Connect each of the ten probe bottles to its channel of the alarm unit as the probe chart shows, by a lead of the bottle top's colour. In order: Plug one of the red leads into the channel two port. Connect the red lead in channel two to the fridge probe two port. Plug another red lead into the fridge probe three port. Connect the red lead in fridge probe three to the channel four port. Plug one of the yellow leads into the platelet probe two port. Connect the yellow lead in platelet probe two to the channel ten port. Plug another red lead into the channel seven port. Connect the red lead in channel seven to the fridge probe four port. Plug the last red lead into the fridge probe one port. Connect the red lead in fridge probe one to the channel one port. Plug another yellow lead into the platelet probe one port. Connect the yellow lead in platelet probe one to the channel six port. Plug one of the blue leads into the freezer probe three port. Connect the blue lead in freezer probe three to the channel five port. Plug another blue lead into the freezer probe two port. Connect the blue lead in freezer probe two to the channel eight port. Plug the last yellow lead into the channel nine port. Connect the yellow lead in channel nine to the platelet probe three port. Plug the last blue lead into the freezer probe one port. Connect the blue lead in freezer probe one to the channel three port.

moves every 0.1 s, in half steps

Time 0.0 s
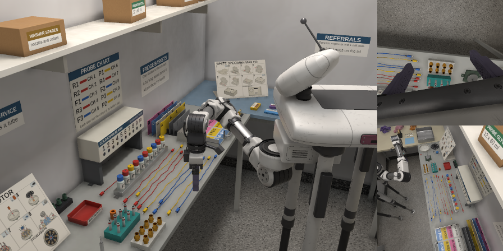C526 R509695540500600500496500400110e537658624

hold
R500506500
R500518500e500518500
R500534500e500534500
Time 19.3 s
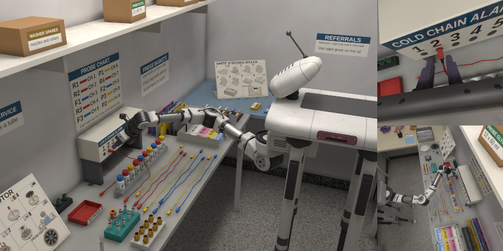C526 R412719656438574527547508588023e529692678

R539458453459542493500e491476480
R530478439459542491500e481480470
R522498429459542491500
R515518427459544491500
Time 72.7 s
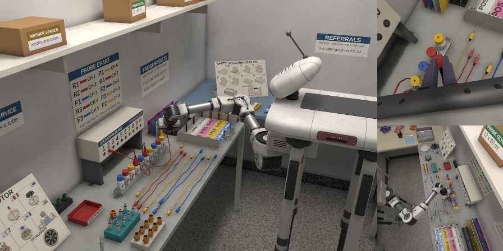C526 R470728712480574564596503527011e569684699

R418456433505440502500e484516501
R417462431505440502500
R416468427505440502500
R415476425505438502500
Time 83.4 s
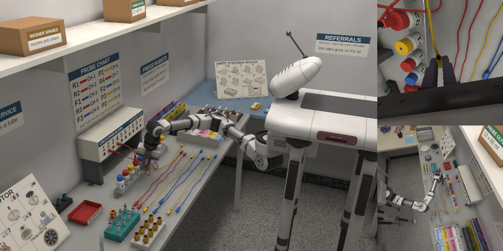C526 R448745644474596506596527494011e538703689

R528458569550468510500
R529460573548468511500
R528464575548466511500
R528468575548466511500
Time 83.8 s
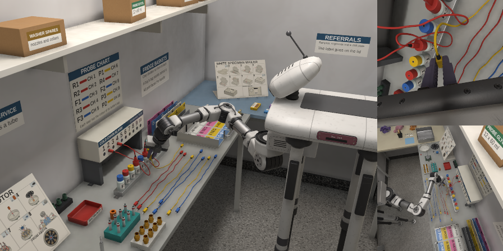C526 R453738658463588529592530524011e549692693

R528472575548468511500
R526474578548468511500
R527476580548468511500
R523480581548468511500
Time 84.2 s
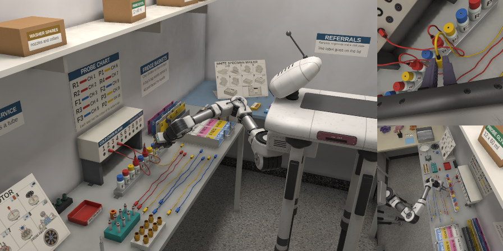C526 R460731677445568549578520559011e565686698

R520484582548468511500
R513488580546470512500
R501490578542472511500
R481496568532478508500
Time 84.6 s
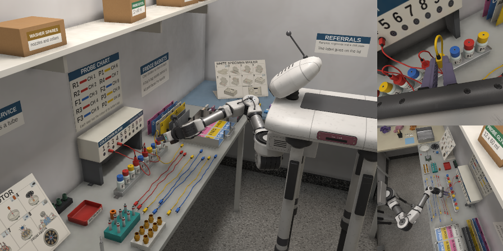C526 R461729695430547554562502578011e581685702

R459500558518486504500e501514504
R445510542507494502500e471516501
R444522521503498501500e456522500
R455534505e456528500
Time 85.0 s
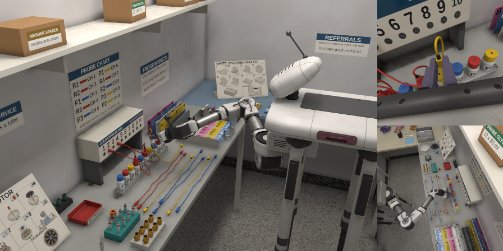C526 R450732702427542553558498581011e578689703

R476540498e469532502
R492532496e486522503
R499516498
hold
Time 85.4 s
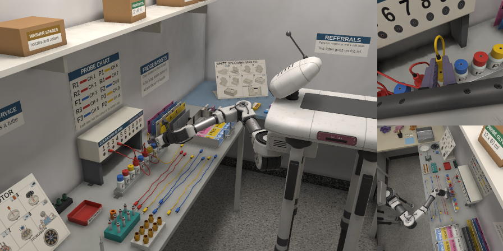C526 R448738702427542553558498581011e574694703

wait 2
R499502498
R497506497
R496510493499500498500
R496510493
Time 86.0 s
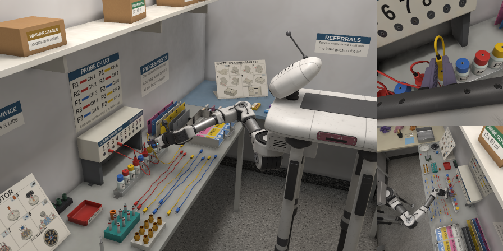C526 R448739701427543553558498581011e573694703

R497510497497500499500
R500510500
R500510500
R500512500
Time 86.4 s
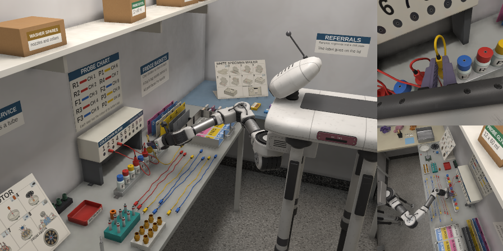C526 R447741700427544553558499581011e572696703

R500516500
R500520500
R497520499
R497518499
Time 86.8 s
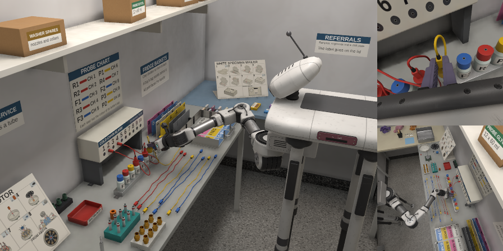C526 R448742700427543553558499581011e572697704

R497520499
R498524501
R498528501
R498528501
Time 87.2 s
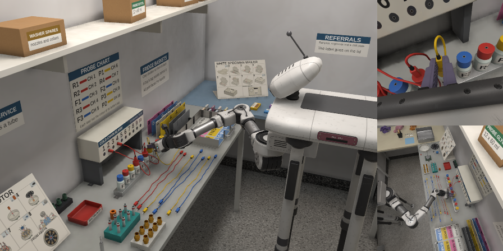C526 R448744700427542553558499581011e572699704

R497530499e494506500
R497534499e494506500
R496504501499500498500
R496506501497500497500
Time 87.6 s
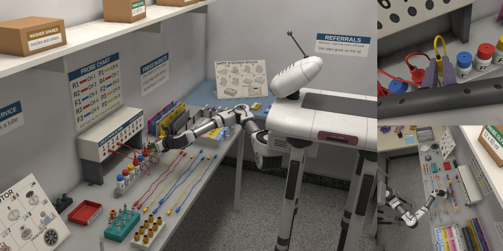C526 R448744700426541554558498581011e571699704

R498506501497500497500
hold
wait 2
R500502500500500500500
hold
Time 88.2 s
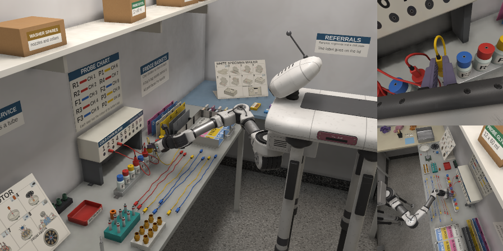C526 R448744700427542554559498581011e572699704

hold
hold
R498502501500500500515
hold
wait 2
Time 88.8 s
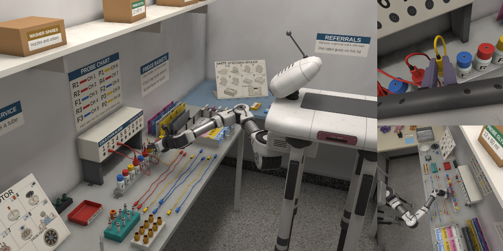C526 R448744700427542554559498581012e572699704

hold
R500500500
hold
R512492492497500497500
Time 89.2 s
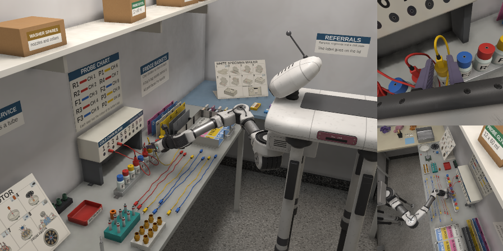C526 R448744700427542554559498581026e571699704

R529478480
R550456466497510497500
R567442456492524496500e509448489
R577430453490536497500e498436482
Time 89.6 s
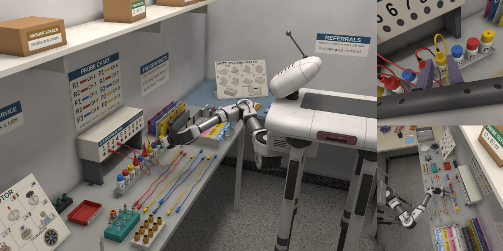C526 R457736694432545558565500576026e575691703

R582424455490544495500e488448483
R579426467490544495500e482480489
R570432482490540495500e487488494
R555442507490534497500
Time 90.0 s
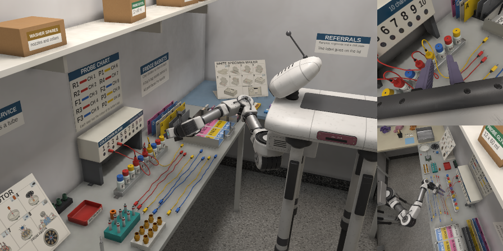C526 R475719686455553572586504551026e573685700

R538452531492530496500
R521466562492534496500
R506476593490540497500
R498488611490544495500e489484491
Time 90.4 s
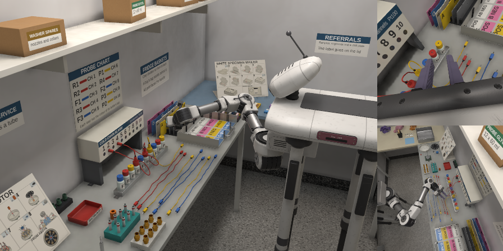C526 R479712702476559577596504526026e573682699

R496498618488544496500e480488490
R502506611490542497500
R513516599490538497500
R520534578490536497500
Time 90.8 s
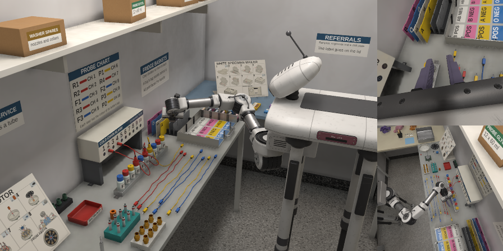C526 R481714724502565576600503496026e569682698

R524554557492534496500
R519582538492536496500
R517606524490540495500e461530496
R512608511492532496500e466520495
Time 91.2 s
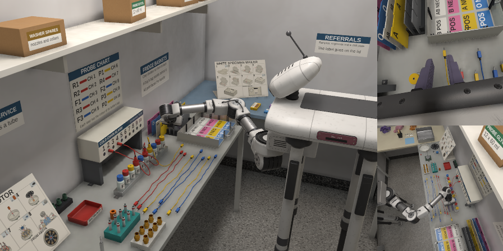C526 R485733732524570568595498468026e563689699

R508592504496518499500e484526501
R504574501e491522503
R503554501500502500500e496506499
R500530500e497494497
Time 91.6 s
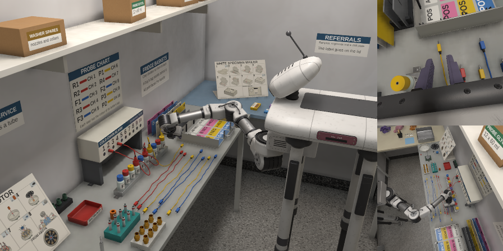C526 R486747732527570566593498463026e560692699

hold
hold
hold
R505514513
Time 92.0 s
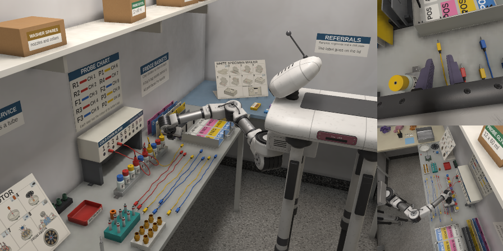C526 R486747732527570566593498464026e559691698

R509528527
R512536536501500502500
R511538539
R513540538
